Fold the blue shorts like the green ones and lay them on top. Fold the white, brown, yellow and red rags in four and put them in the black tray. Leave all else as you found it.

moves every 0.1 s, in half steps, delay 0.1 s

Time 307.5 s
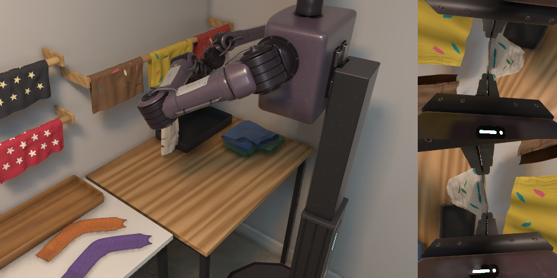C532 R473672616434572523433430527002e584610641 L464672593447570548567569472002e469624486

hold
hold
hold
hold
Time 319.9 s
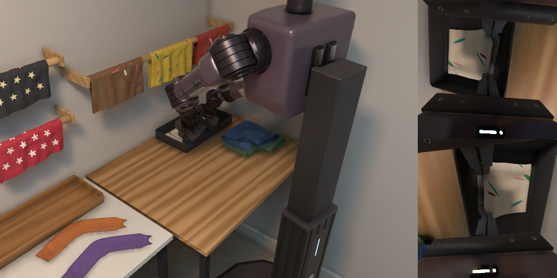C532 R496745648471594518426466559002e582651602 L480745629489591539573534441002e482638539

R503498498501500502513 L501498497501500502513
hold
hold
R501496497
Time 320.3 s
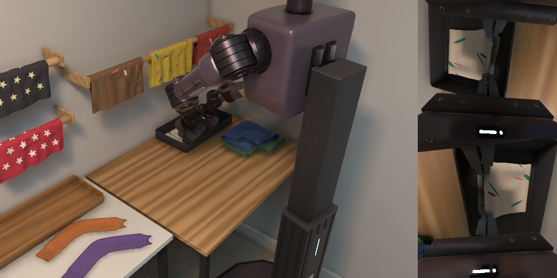C532 R496745648471594518427466559002e583652602 L480745629489591540573534441002e482638539

hold
hold
hold
L502496496
R502496496 L502494496
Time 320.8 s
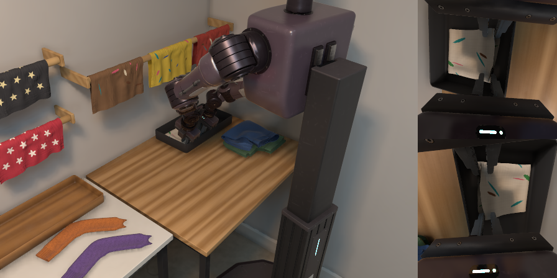C532 R496745648471594518427466559015e583652602 L480745629489591540573534441015e482638539

R504490495 L502490496
R505486497 L504486495
R505480497 L504480495
R505472497500502500503e507506496 L502472496500500500503
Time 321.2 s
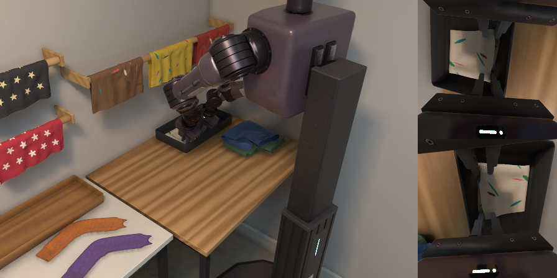C532 R496744648471594518427466559015e584652602 L481744629489591540573534441015e480638538

R504460495e512508497 L506460494
R506450491e518506499 L506450491
R509450492501500502500e521506499 L504450488
R510456489500500504506 L504454484501502502503
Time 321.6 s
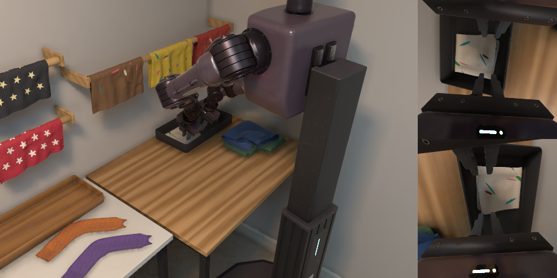C532 R497736647471594518427466559015e589654601 L481736628489591540573535441018e474635534

R510446485500500507500 L503446475503502505500e461480474
R512432481499500510500 L499434468506504506500e452472466
R512430477499500510500 L494430464505504504500
R510432478499502510500 L489432462505506504500
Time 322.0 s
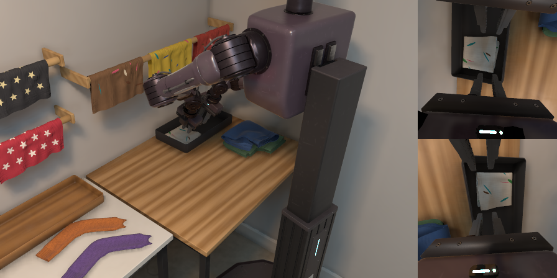C532 R499723644466592518429462559021e597657598 L482724623487590542571538441021e464631528

R504434476498502508500 L485434464504506502500
R502436473498502508500 L482436462504506502500
R500438469498504508500 L480438459504508502500
R500440469498504508500 L478440455505508501500
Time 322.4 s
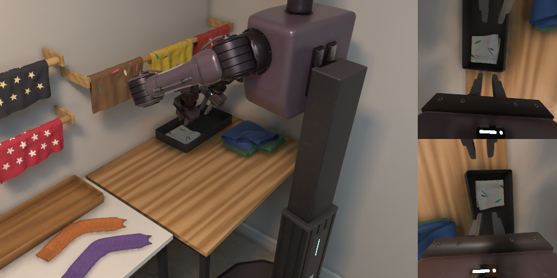C532 R500709639460590518433457561021e601659594 L478709615487588546567542439021e455625517

R498440466496502509500 L474440453505508501500
R495442465496502509500 L470444450504508502500
R494450466497502507500 L470450455504506502500e479462450
R494460471499502505500 L474458462503506501500e484466454
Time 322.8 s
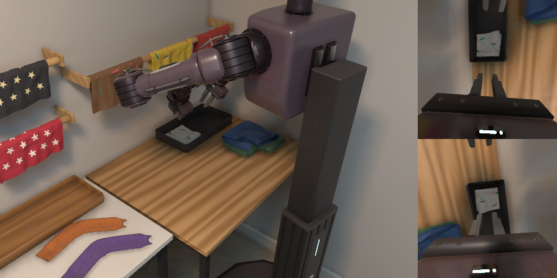C532 R500696632454587517437454563021e600662586 L472696605488586550563545437021e448618503

R494470478499502505500e484504477 L480470470501504502500
R496480486 L485480479501502502500
R500488493 L494490490
R503496498 L501496497
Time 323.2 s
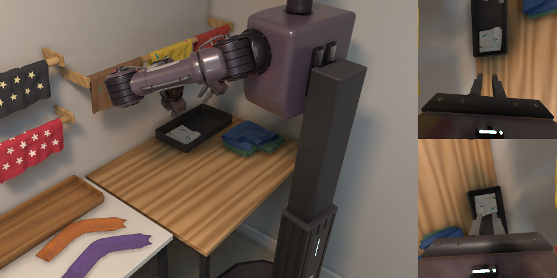C532 R498689627451586517440453564021e597663581 L467689598489585552560547436021e445612494

hold
hold
hold
hold
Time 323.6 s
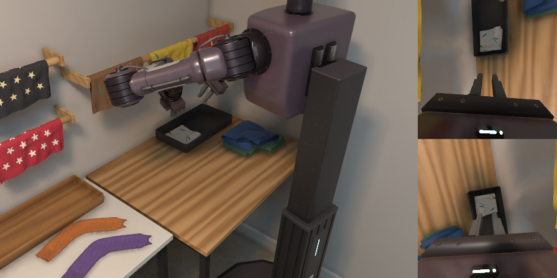C532 R498688627451586517440453564021e596663581 L467688598489585552560547436021e445612493

hold
R503500498 L504500500
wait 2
L503498501
hold
B499500504
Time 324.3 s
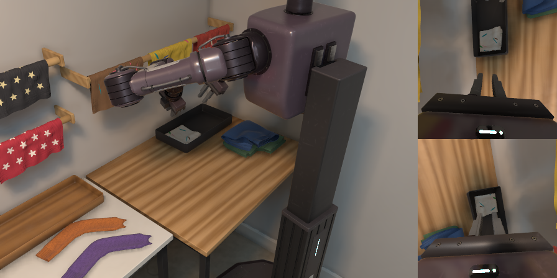C532 R498688627451586517440453564021e597663581 L467689598489585552560547436021e445612493

B497499517
B495499534
R502498496 B493498549
B491497559
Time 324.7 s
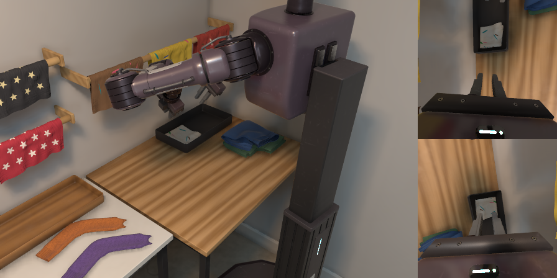C532 R493689623450586514436453561021e594663581 L464689592486585551564547439021e448612486

B490497563
B491498560
B492498552
B494498539
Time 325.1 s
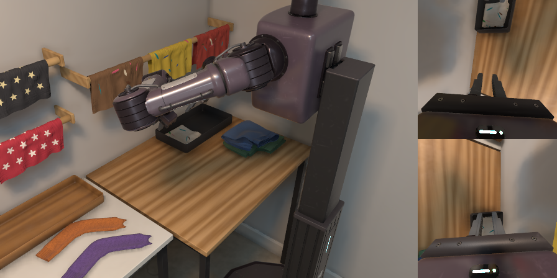C532 R478688603449586505426453548021e585663582 L455688567477585548574547452021e459612461

B497499522
hold
hold
hold
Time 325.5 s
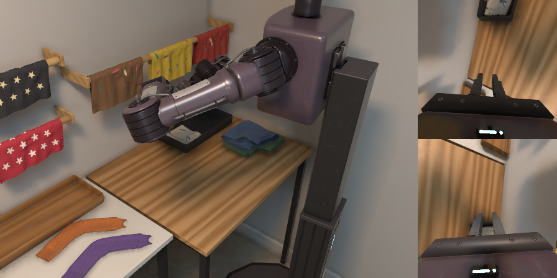C532 R473689594448586501423453542021e581663582 L453688557473585546577547458021e465612452

hold
hold
hold
R502498500e496494528
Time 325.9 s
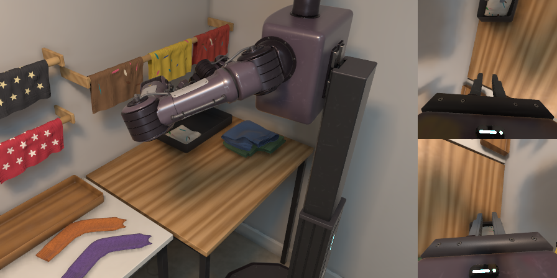C532 R473689595448586501423453542021e581663582 L453689558473585546577547457021e465612452

Re496488554
Re495482567
Re496478571
Re496472571
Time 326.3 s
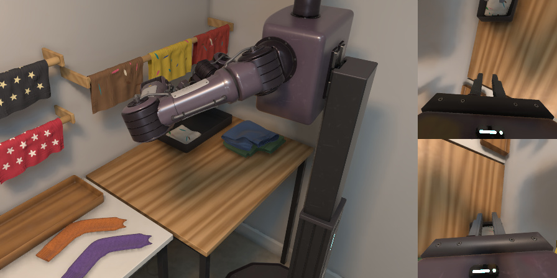C532 R473689595448586501423453542021e581661591 L453689558473585546577547457021e465612452

Re495468569
Re495462569
Re493458565
Re490456562
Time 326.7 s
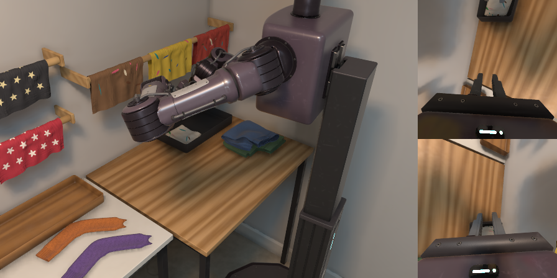C532 R473689595448586501423453542021e582654607 L453688558473585546577547457021e465612452

Re489454558
Re488452554
Re487450550
Re484448545
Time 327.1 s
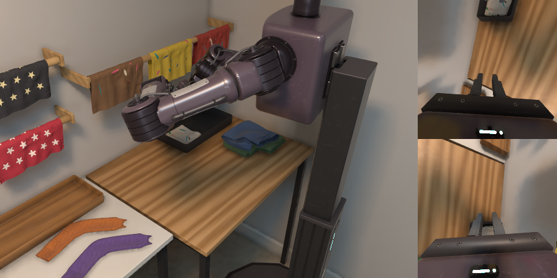C532 R473689595448586501423453543021e580644620 L453689558473585546577547457021e465612452

Re483446541 L502498500
Re481446535
R502496500e480450529 L501496498
R501482498e481466517 L498484492
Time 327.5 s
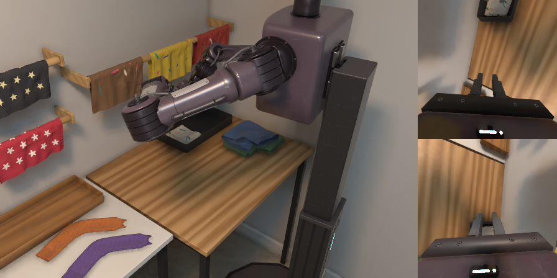C532 R473689595448586501423453543021e577632629 L453688558473585546577547457021e465612452

R498466492500502500500e481484505 L491468486500502500500
R495448489500504500500 L485448479500504500500
R494436485498504500503e465478500 L480434474500506500503
R492430483498504500500e459470501 L478430474498506500500
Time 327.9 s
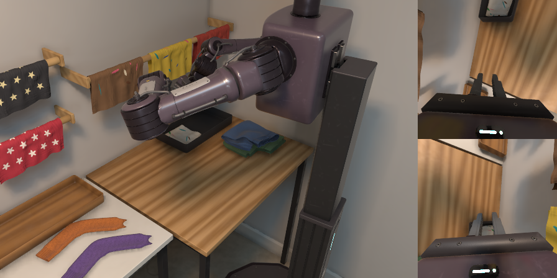C532 R472682594448586502423453544021e573627631 L450682555474585546577547456021e465609449

R492430485500506498500e457472500 L476432475498504499500
R491432488500506498500e453458501 L476434477500504498500
R491434486498504500500e456440504 L477434479500506500500
R492434485498504500500e460432505 L475432481498506500500
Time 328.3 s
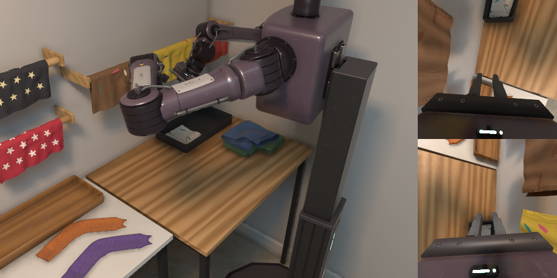C532 R470667591449586503425454547024e565619632 L445667550476585546575546453024e466602443

R494434485500506498500e460426503 L477434481498506500500
R492434485500506498500e463426500 L477434483
R491434486498504500500e470424497 L476434483500504500500
R489432486498504499500e472420492 L474432486498506499500
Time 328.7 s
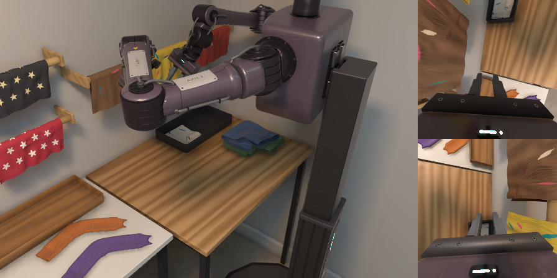C532 R468652588449586505427454551024e556603633 L439652545478586547573546450024e466596440

R487430487497504497500e472420486 L473430490497504497500
R480426492497504497500e475412481 L468426495497504497500
R472424496497504497500e480406476 L465424498497504497500e486458530
R467426499497504497500e483412471 L461426501497504497500e487444534
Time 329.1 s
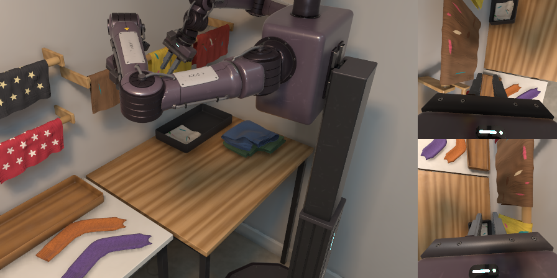C532 R463637585451587505428456554024e551584631 L432637543482587546572544446024e465591442

R464432504497502497500e484424467 L458432506497504497500e488442538
R463446511497502497500e484440467 L458446512497504497500e490446543
R462462515497504497500e482456465 L457464516495502497500e489448552
R457482520492502492500e476464460 L454482523492502492500e488448573
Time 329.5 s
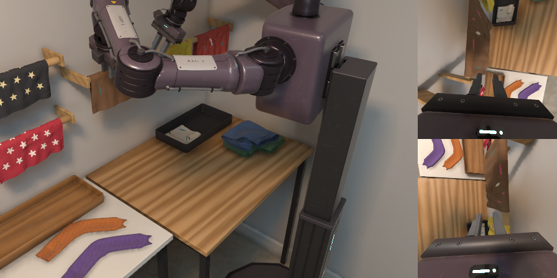C532 R455623586454589504428460556024e548567624 L422623544486588545572540443024e463579449

R455496527489500486500e469470454 L453496529489500486500e490446599
R454502533486500485500e461482447 L454504531486500485500e496448614
R458506532489500486500e454498445 L458506530487500487500e504458622
R469506526491500490500e458506450 L467504524491498490500e511472610
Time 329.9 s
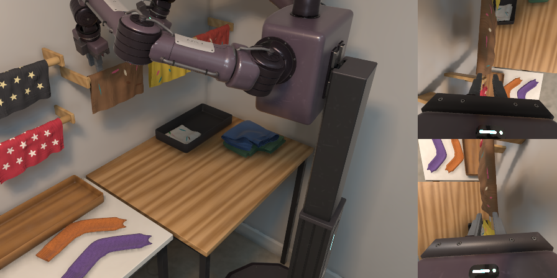C532 R444621591463593497425472560024e542560615 L411621550496593537574528439024e462567467

R481506517494500493500e467506456 L479502517495498495500e512486588
R494500508 L493498506498500499500
hold
hold
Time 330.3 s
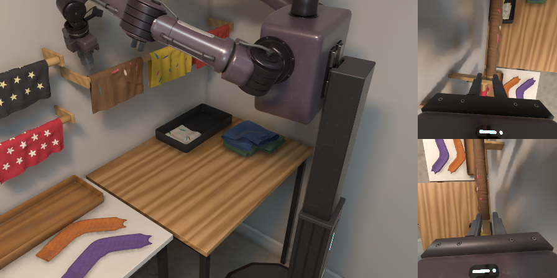C532 R438622596468595492423479561024e536560607 L404622554501594533576521438024e464562484

hold
R505502503
hold
L507502503
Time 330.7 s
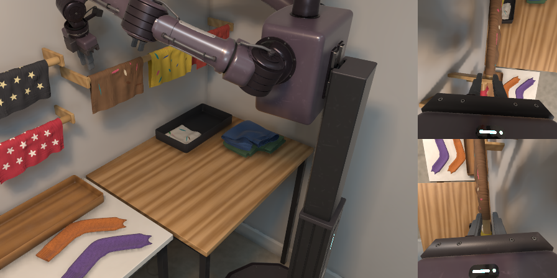C532 R438622595468594493424479561024e536560607 L404622554501594533576521438024e464562484

L509502504
hold
hold
hold
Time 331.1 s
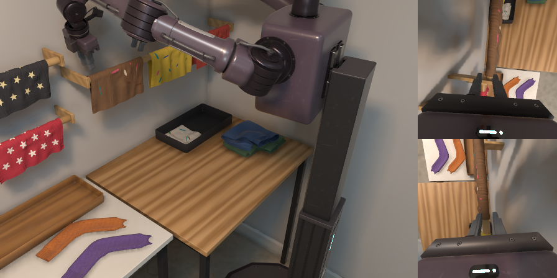C532 R438622596468595493424479561024e536560607 L405623555501594533576521438024e464563484

hold
R505504503500500500496 L506504501500500500496
R506518509 L510520506
R509526512 L511532510
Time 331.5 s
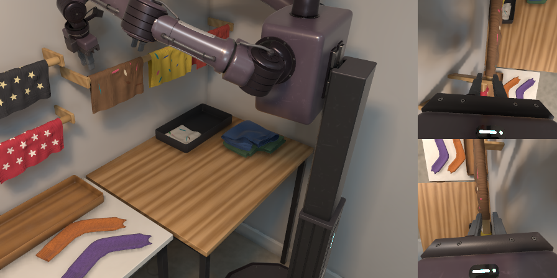C532 R438623596468595493424479561024e536560607 L405623554501594533576521438024e464563484

R509522510 L507530511
R505514505 L504522507
R505506503
R504504501 L506502499
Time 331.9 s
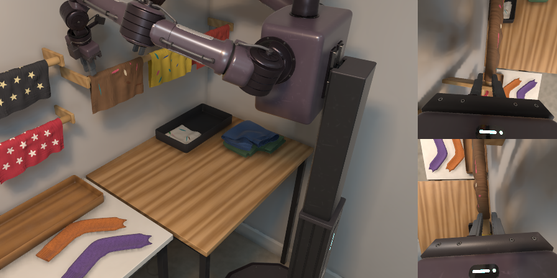C532 R438627598468595493424479561020e536563609 L405629557501594533576521438020e463566484

R506500499
L508500498
R504500501 L506502499
R506504501 L506504501
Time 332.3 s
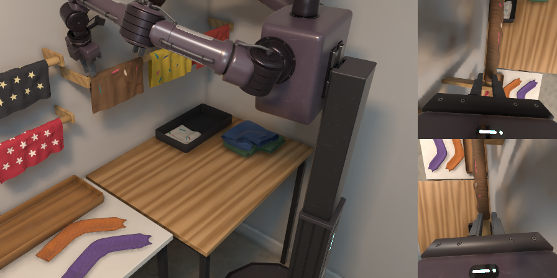C532 R438628598468595493424479561020e536563609 L405630557501594533576521438020e462566484

R508504498 L510504498
R511504495 L513506495
R513506495 L513506493
R511506495 L511506493
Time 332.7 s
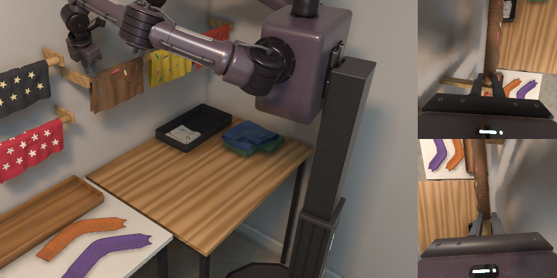C532 R439629597468595493424479561020e537563610 L405631556501594533576521438020e462567482

R508502498 L510502498
R506500499
L506502501
R504502501498500500493 L506504499500500500493
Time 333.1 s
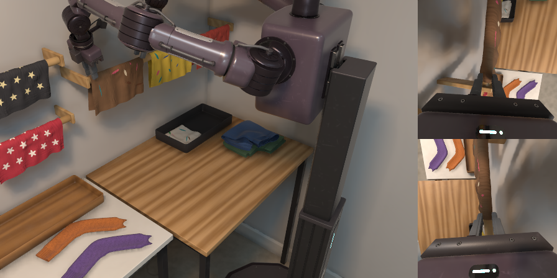C532 R440630597468595493424479561020e537564611 L406632556501594533576521438020e462567481

hold
R506498501
L506502499
hold
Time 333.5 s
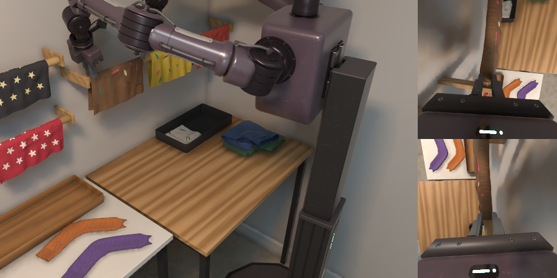C532 R440630597468594492424479561019e537564611 L406631556500594534576522438015e462567480

R504500499 L508506498498500499497
R504502499500500500487 L508506498498500499493
R504500501 L507506496498500499494
L505506497
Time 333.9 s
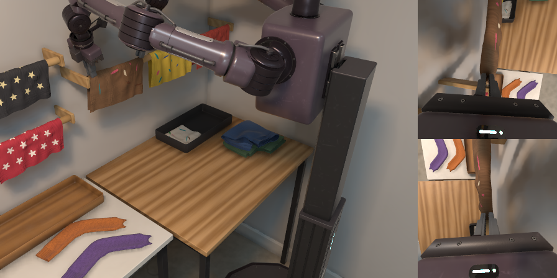C532 R440630597468594492424479561000e537564611 L406631556500594533576522438005e462567481

R502500501
R502502500
R502502500
hold
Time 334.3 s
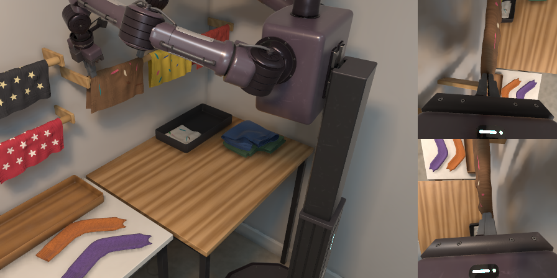C532 R440630597468594492424479561000e537564611 L406631556501594533576521438003e462567481

hold
hold
hold
R504498499502502500520 L503502497500498500517
R504496499 L503498497
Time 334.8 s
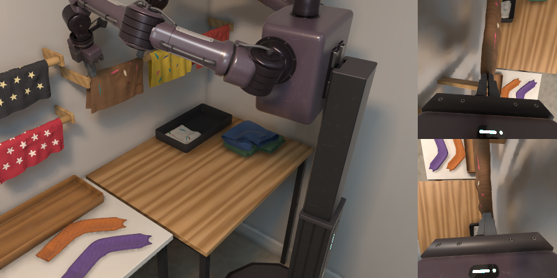C532 R440630597468594492424479561000e537564611 L406631556501594533576521438003e462567481

R500494500500500500500 L502494500e504492518
R499492502 L500492502e505488523
R499496506 L499494506
R500500508 L499500506
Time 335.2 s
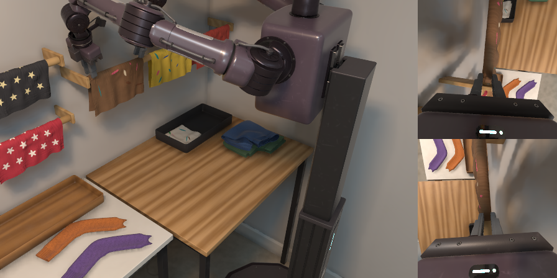C532 R439629597468595493424479562020e536564610 L405630556501594533576521439020e462565482

R501508506 L501508504
R503510503 L502510501
R504508501
hold
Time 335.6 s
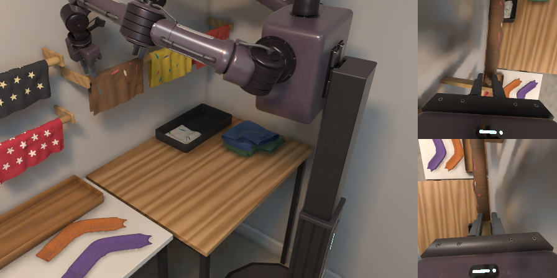C532 R438631598468595493424479561020e536565610 L405631556501594533576521439020e463566484

hold
hold
R502502501 L503506503
hold
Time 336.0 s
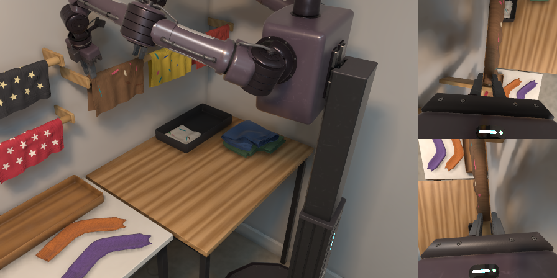C532 R438631598468595493424479561020e535565610 L405631556501594533576521439020e463566484

hold
hold
hold
hold
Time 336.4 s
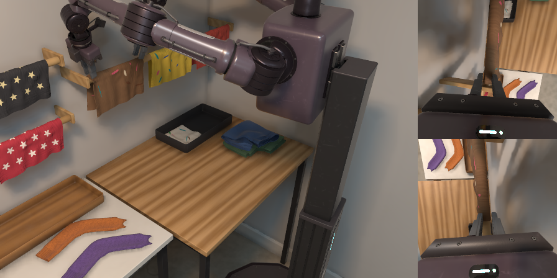C532 R438631598468595493424479562020e535565609 L405631556501594533576521439020e463566484

hold
hold
hold
hold
